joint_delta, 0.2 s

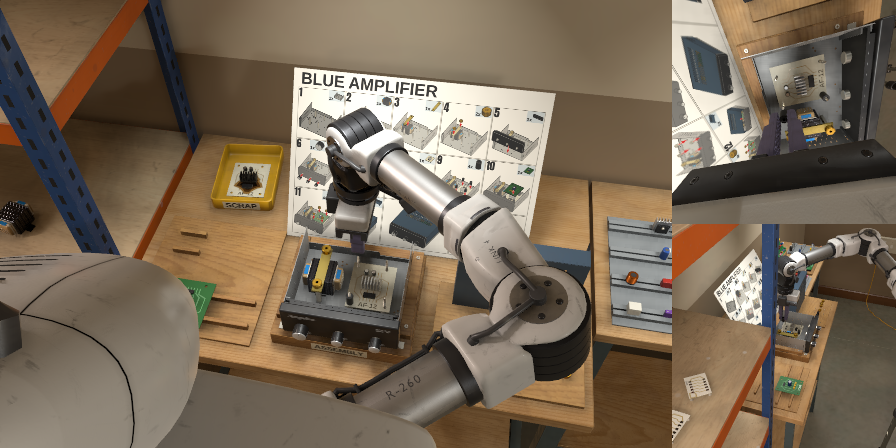R joints 60 103 -94 108 -79 82 -43, 716 -49 117, 0 0 -100, -100 -1 0, 11. Torso joints 677. Base. Camera 75 -190 961, 61 17 -77, 21 -98 -4

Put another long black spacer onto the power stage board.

R495492490501489490506496
